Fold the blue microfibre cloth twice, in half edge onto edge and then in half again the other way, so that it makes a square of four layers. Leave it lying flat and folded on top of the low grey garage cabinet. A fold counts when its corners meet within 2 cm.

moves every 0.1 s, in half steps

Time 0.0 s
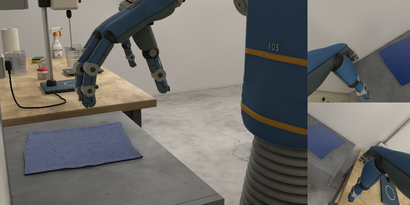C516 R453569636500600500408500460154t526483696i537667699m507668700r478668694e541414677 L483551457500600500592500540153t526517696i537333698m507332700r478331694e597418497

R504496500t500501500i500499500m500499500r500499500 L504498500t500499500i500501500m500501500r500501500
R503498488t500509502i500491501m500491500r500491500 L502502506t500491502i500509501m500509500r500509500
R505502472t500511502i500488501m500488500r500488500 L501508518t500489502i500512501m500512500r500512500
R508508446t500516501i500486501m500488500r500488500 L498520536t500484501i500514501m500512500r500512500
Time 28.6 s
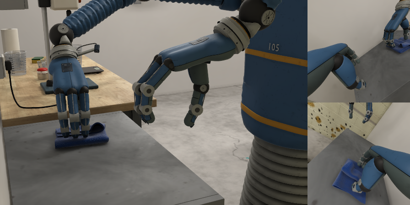C516 R437601540501600499527499404090t527517698i537633700m507632699r478634694e492492641 L507569468475597494593526525090t526484698i537367699m507367699r478367694e610418477

R492496540
R490496552
R487498561 L502496504
R485496561
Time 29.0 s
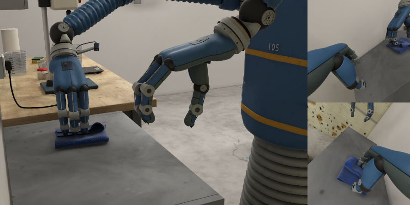C516 R435601548500600500527500404091t527517698i537633700m507633699r478634694e491490647 L507569468475597494593526525090t526484698i537367699m507367699r478367694e610418476

R485498561
R484496559
R484496559
R486496559
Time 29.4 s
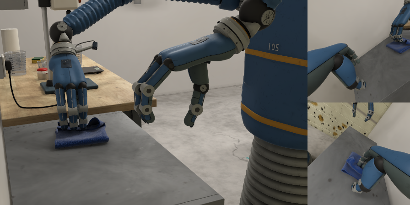C516 R432601558500600499527499404091t527517698i537633700m507633699r478634694e491490654 L507569468475597494593526525090t526484698i537367699m507367699r478367694e610419477

R485496561
R487496561e497524522
R487498561
R488494557
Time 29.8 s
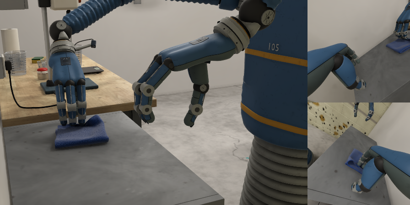C516 R429600568500600499528499404091t527517698i537633700m507633699r478634694e491491662 L507569468475597494593526525090t526484698i537367699m507367699r478367694e610418476

R492480542
R501460526
R521442513
R542440508
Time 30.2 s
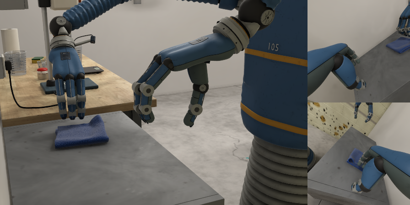C516 R428596575500600499527499404091t527517698i537633700m507633699r478634694e492488667 L507569468475597494593526525090t526484698i537367699m507367699r478367694e610418476

R562468503
R568506501
R556542500
R534556501
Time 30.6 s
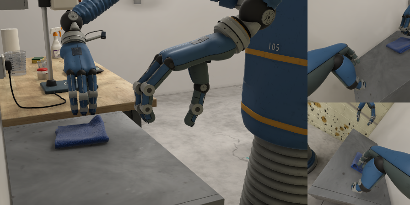C516 R439595575499600500527500404091t527517698i537633700m507633699r478634694e494481673 L507569468475597494593526525090t526484698i537367699m507367699r478367694e610419476

R514546499
R508534500
hold
R506502500
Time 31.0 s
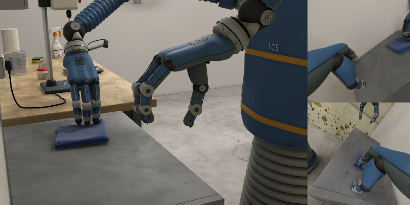C516 R440602575500600500527500404091t527517698i537633700m507633699r478634694e493485673 L506569468475597494593526525090t526484698i537367699m507367699r478367694e609419477

hold
hold
R502498500
R502494500
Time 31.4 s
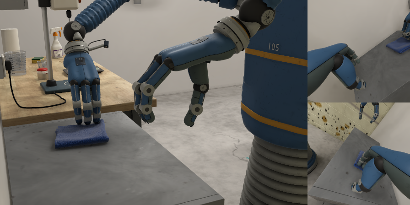C516 R440602575500600500527499404091t527517698i537633700m507633699r478634694e493485673 L507569468475597494593526525090t526484698i537367699m507367699r478367694e609418477

R502478502500502502500
R502460502500506502500
R502450504500516500500
R502450506500528500500
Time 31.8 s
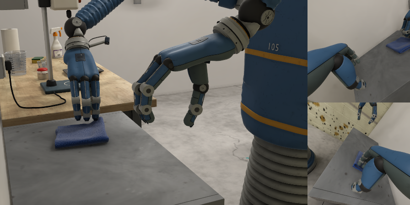C516 R440597575500600499524500403091t527517698i537633700m507633699r478634694e494481675 L507569468475597494593526525090t526484698i537367699m507367699r478367694e610418476

R500454510500536500500
R499454512500540500500
R499454514500540500500
R499456514500540500500
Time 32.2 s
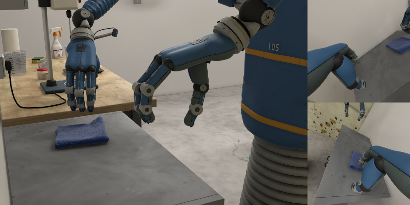C516 R440591577500600500503500400091t527517698i537633700m507633699r478634694e498470680 L507569468475597494593526525090t526484698i537367699m507367699r478367694e610419476

R499458516500540500500
R497458518502540500500
R497460520502540500500
R497460522502540500500
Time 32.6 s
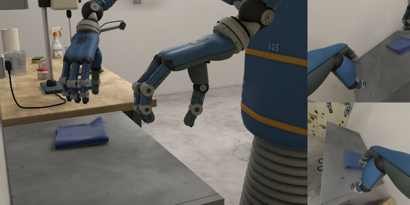C516 R438583580500600499474499403091t527517698i537633700m507633699r478634694e504457681 L507569468475597494593526525090t526484698i537367699m507367699r478367694e609419476

R497462526502540500500
R495464528502538500500
R493466530502538500500
R493470528502536500500
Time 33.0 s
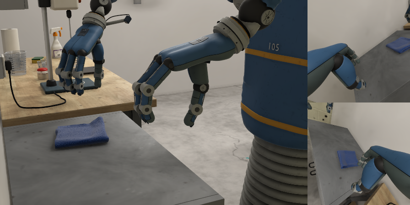C516 R437578584500600499454499411091t527517698i537633700m507633699r478634694e510444678 L507569468475597494593526525090t526484698i537367699m507367699r478367694e609419477

R495474526502530500500
R497478520504524500500
R499486512
R500492506
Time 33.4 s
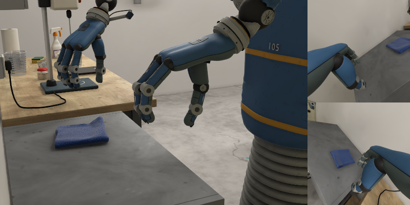C516 R436574589500600499437499422091t527517698i537633700m507633699r478634694e516436673 L507569468475597494593526525090t526484698i537367699m507367699r478367694e609419477

R502496502502500500500
hold
hold
hold
hold
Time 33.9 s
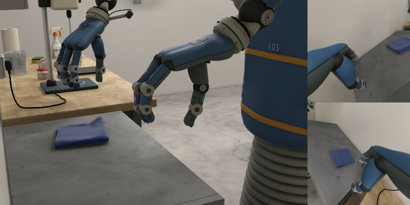C516 R436574590500600500437500422091t527517698i537633700m507633699r478634694e516435672 L507569468475597494593526525090t526484698i537367699m507367699r478367694e609419477

R504496498
hold
hold
R504498498
hold
